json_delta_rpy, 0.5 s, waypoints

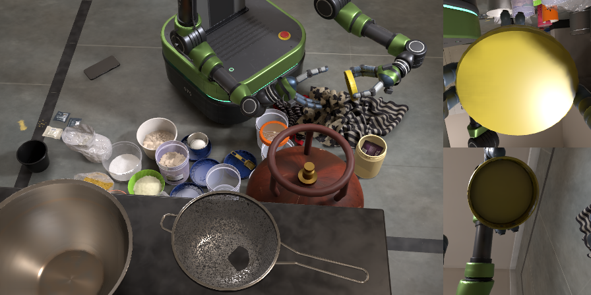R 471 -11 333, 56 82 -9, 12 -20 -97, 126, tips 0 -75 145, 12 74 146, -12 74 147. L 543 69 347, -53 -81 -24, 79 -58 19, 97, tips 0 57 145, 12 -57 147, -12 -57 146. Camera 1228 -1002 1708, -47 35 -81, 64 77 -4

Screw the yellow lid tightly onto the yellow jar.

{"right": {"position": {"x": 30.3, "y": 7.8, "z": -11.2}, "rotation": {"roll": 10.4, "pitch": 25.8, "yaw": 2.0}, "thumb": {"thumb_x": 0.0, "thumb_y": 0.1, "thumb_z": 0.1}, "index": {"index_x": 0.0, "index_y": -0.1, "index_z": 0.1}, "middle": {"middle_x": 0.0, "middle_y": -0.1, "middle_z": 0.1}}, "left": {"position": {"x": 60.6, "y": -3.4, "z": 12.0}, "rotation": {"roll": 25.4, "pitch": -11.3, "yaw": 4.2}, "grip": 0.65, "thumb": {"thumb_x": 0.0, "thumb_y": -27.4, "thumb_z": -0.7}, "index": {"index_x": 0.0, "index_y": 23.8, "index_z": 0.1}, "middle": {"middle_x": 0.0, "middle_y": 24.8, "middle_z": 0.0}}}
